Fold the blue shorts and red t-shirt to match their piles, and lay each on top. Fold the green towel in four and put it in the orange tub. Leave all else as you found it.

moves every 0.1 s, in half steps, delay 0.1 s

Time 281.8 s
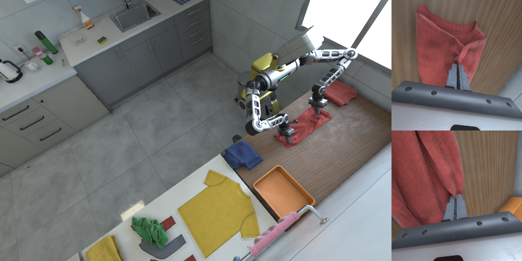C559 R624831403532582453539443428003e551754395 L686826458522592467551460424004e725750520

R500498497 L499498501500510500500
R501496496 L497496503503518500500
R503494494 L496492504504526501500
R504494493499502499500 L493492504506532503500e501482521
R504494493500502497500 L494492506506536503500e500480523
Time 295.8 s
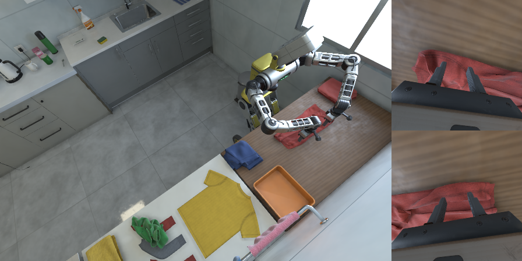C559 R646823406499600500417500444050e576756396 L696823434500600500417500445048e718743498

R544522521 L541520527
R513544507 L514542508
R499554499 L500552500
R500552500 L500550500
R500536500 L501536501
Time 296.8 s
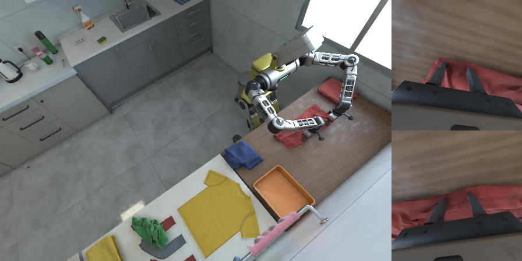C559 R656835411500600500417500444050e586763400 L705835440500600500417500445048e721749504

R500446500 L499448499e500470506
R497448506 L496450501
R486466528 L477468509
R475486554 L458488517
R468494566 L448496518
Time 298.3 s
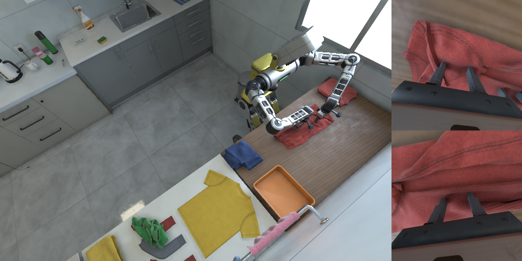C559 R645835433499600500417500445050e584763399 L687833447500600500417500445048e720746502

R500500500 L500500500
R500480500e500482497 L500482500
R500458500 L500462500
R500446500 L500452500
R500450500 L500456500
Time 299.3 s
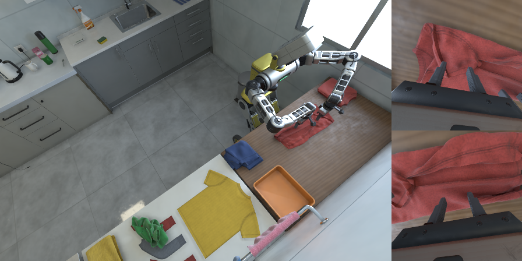C559 R645824433500600500417500444050e583757399 L687824447500600500417500445048e721742505

R479498513 L500498559e514488548
R476496516 L501496572
R476496516 L500498571
R476498516 L500498571
R475498517 L500498571
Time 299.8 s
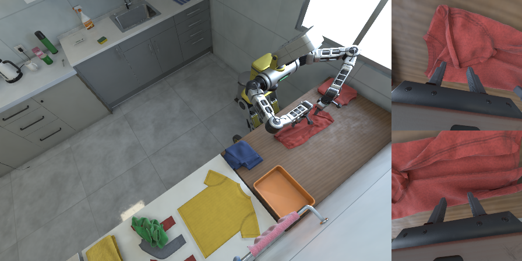C559 R641823436500600500417500444050e580757398 L687823461500600500417500445048e724740517

R475498517 L503498571500498500500
R477502514 L500502565
R486522508 L500520540e504526541
R494544503 L500542514503500500500
R500554500 L501554501
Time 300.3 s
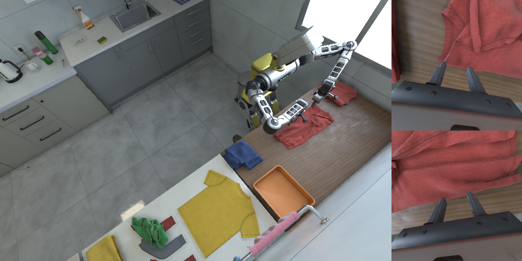C559 R635825440500600500417500445050e578758397 L687824477500600499417500444048e726744533

R500552500 L500552500
R500534500499498499500 L500536500
R500516500 L500518500
R500506500500500500500
R500500500 L500500500
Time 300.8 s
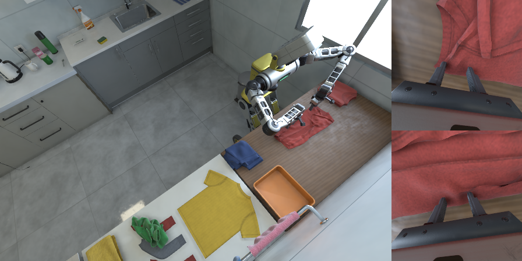C559 R635835440500600500417500444050e578764398 L688835477500600500417500444049e726749530

R500482500 L500482500
R500460500 L500460500
R500446500e499466496 L500446500
R494448497e492466494 L494450497
R472468483e465478490 L469468477
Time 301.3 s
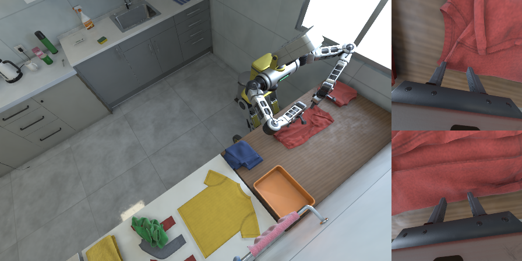C559 R635829440500600500417500444050e578760397 L688829477500600500417500444048e726746532

R442488468e434484487 L441486455
R428496459 L426496443
R428496459 L425496445
R429496460 L426496446
R432500463 L431500448e466498407
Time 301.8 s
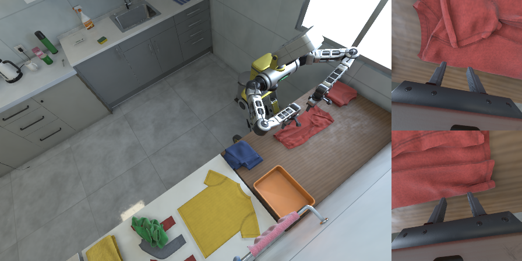C559 R622823433500600500417500444050e560755394 L675823468500600501417501444048e723743512

R458522477 L456522468e474510438
R486544492 L484542490e490522473
R500552500 L501554501e499528490
R501550501 L501552501
R500536500 L500536500
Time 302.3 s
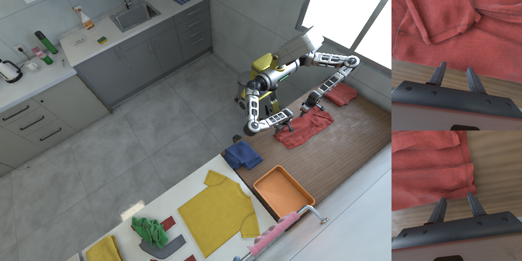C559 R611830427500600500417500444050e548758395 L664830460500600501417500444048e718747497

R500518500 L500516500
R500506500 L501506501
R500500500 L501500501
R500482500 L501482501
R500460500 L500460500
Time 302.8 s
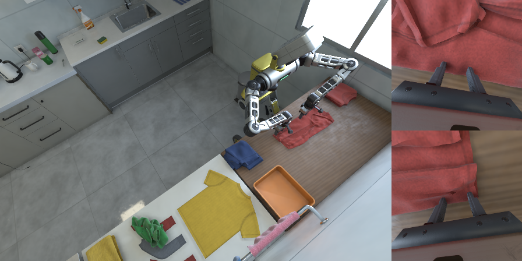C559 R611835427500600500417500444050e549760396 L663835460500600500417500444048e718750496

R500448500 L500448500
R500450500 L500448500
R500470500 L500468500
hold
R500498500
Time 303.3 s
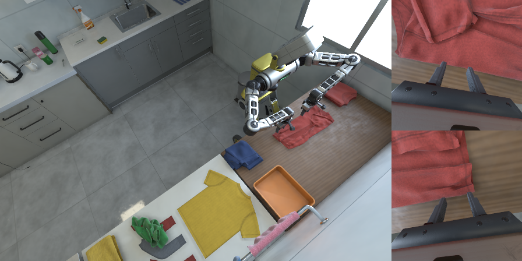C559 R611824427500600500417500444050e548755395 L663824460500600500417500444048e718744499

hold
B500500499
B500500489
B500500472
L499500499 B500500458
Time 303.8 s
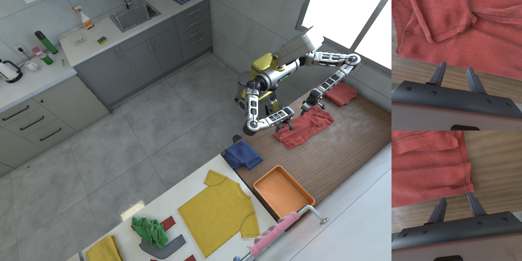C559 R610824427500600500417500445050e546755396 L663824459500600500417500445048e718744498

B500500454
B500500463
B500500481
hold
hold
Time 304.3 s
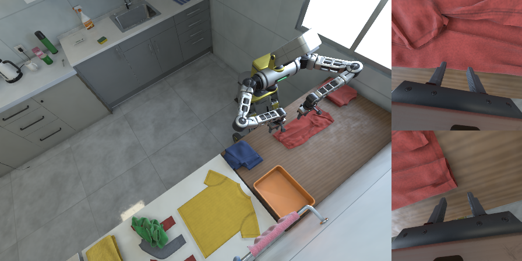C559 R599824426500600500410500457050e531755404 L655824451500600500410500456048e715744482

hold
hold
R504500493 L499498499500486500500
R510500487501498499500 L499496499500470500500
R514500483 L494496497500464500500
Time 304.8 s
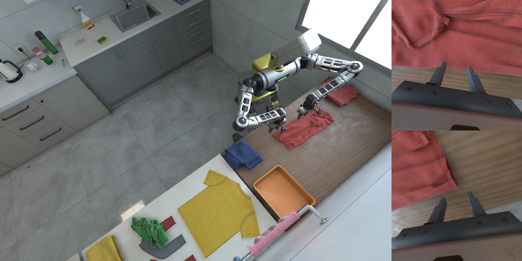C559 R600824425500600500410500456050e532755404 L655824451500600500412500453048e715744482

R516500479500498497497 L493496496499466499500
R517500477501496496497 L492496494499466499500
R518500476 L489496494500464500500
R521500473503496497500 L486496492500464500500
R523500472 L484496490501466499500
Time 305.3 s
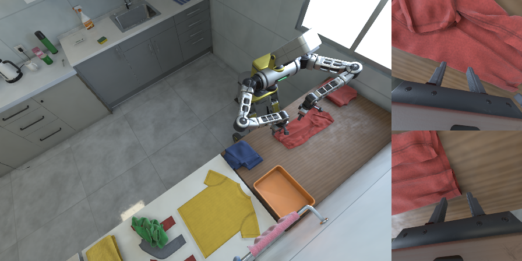C559 R604824420502600501411503454047e533756403 L653823450500600500432500426048e714744480

R521500470501496496500 L482496490500466497500
R523500472501496496497 L480496489499466499497e480494477
R524500470501496496500 L479496487499466499500
R524500467501496496500 L479496487500466497500
R523500469501496496500 L476496487501466499500
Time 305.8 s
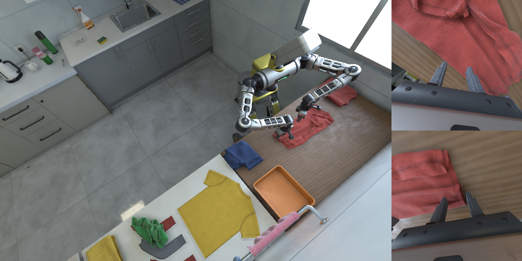C559 R609824413505600504413506451044e537756402 L649822447502600500457501410045e710744475

R523500469501496496500 L475496486500464500500
R524500470 L473498484499464499500
R523500472500498497497 L473498484499466496500
R521500473501496496497 L472498483500466497500
R521500473501496496500 L472498483499466499500
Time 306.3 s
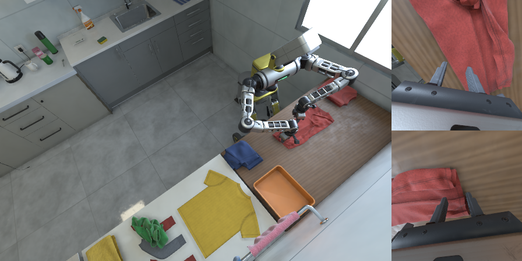C559 R616824404508600505415509448044e541757402 L642821443504600501488501401045e703744468

R520500475503496497500 L470498484499466499500e467496476
R517500477 L469498483497466497497
R514500480500498497500 L469498480497466497500
R513500482500498497500 L470500482500466497500
R510500484 L469500483500464497500
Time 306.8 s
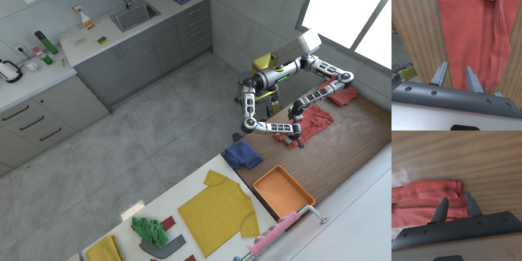C559 R621824397511599507417513446041e545758401 L633820438506600501524500403042e695744461

R508500489501498499500 L467500482497466497500
L470500482497466497500
L470500482497466497500
L469500483497466497500
L469502483497466497500
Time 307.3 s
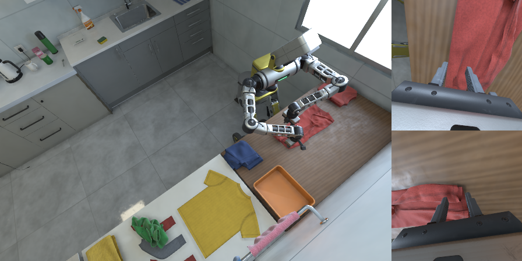C559 R623824395512599508418514445041e546758401 L625820433508600502554497416042e685745456

L469502483497466497500e463498486
Re501492499 L470502482497466497497e460494486
L472502483496466496500e462500487
L473502484496466496500
L473502484496466499500
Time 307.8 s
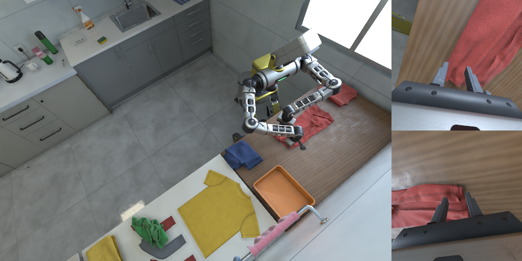C559 R623824395512599508418514445041e546757401 L617821429511599503578493438039e675746452

L475502486496464499500
L476502487496466499500
L477504486496466496500
L479504487496466496500
L480504489496466499500
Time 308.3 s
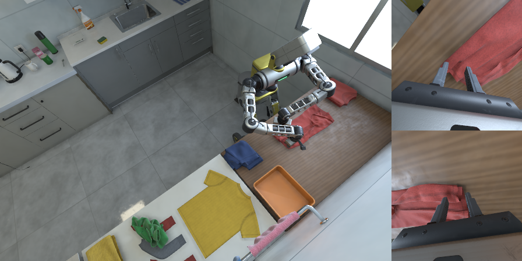C559 R623824395512599508418514445041e546757401 L610821425513599503594489467039e667747450

L482504490496466499500
L484504490494466497497e475496497
L486504492494466497500
L487504493496466499500
L490504493496466499500
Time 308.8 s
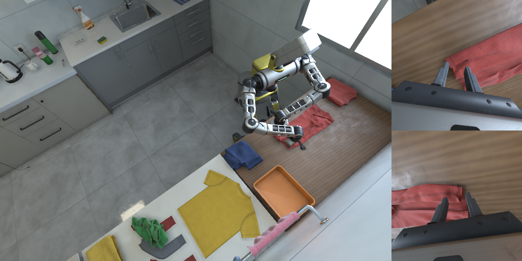C559 R623824395512599508418514445041e546757401 L606822422514599503599486496036e660748449

L492504494496466499500
L494504497494466500500
L496506499494468500500
L499504499496480499500
hold
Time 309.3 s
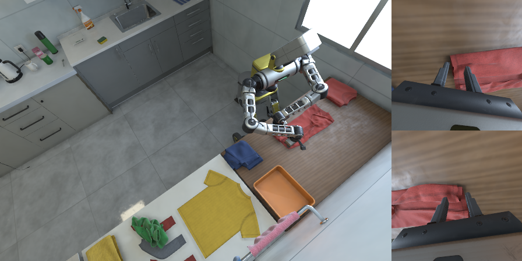C559 R623824395512599508418514445041e546757401 L603824421514599503594486531036e658749449

hold
R500508500 L501506501500496500500
R501514501499500501500 L500514503500492500500
R501520501 L499520501500488503500
R501522501 L499522501500486503500
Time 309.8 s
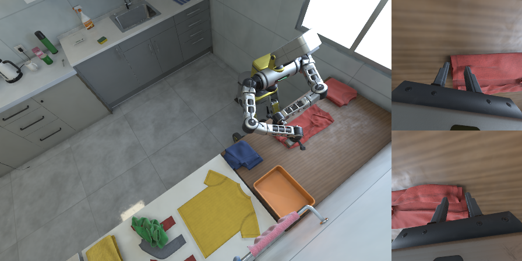C559 R623825395511599508418514445041e547758401 L603825421514599504592485537036e658750449

R501526501 L501524501500484500500
R501526501499500501500 L500526503500484500500
R503524500 L500524503499484501500e500510500
R501522501 L500522503499486501500e501504501
R500520500 L500518503499490501500
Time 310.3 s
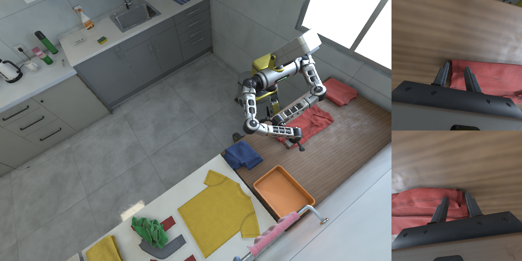C559 R624832395510599507418512445041e548761401 L603832421512599505586487550036e657754449

R500514500 L499514501500492503500
L500508500
R500502500499500501500 L500502500500498500500
hold
hold
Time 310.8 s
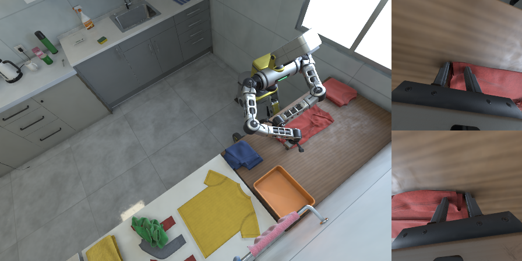C559 R624835395510599507418512445041e549762401 L603835422511599506583488555037e658755449

L500502500
R500502500 L500504500
R501504501500500497500
L500504500
R500502500500500500495 L500504500500500500494
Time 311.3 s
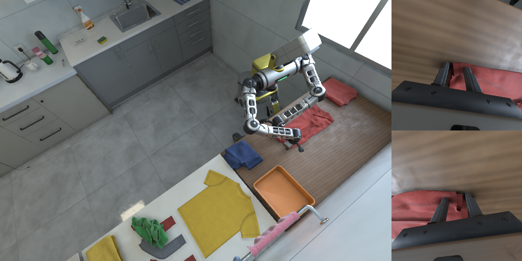C559 R624835395510599506418512445041e549762401 L603835422511599506583488555037e657755449

R501504501 L501504501
R503506503500500500490 L501502501500500500494
R503506503500500500490 L501502501500500500492
R503504503500500500497 L504504501500500500490
R504504504 L504504501500500500496
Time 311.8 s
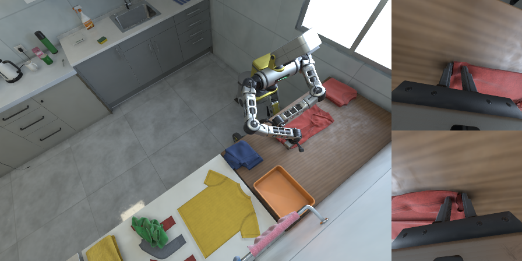C559 R624836395510599506418512445027e549762401 L603835422511599506583487555017e657755449

R506506503500500500490 L504504501500500500497
R504506501
R501506501501500501495 L504506501500500500494
R503506503 L504506501
R503506503500500500495 L504506501501500501497
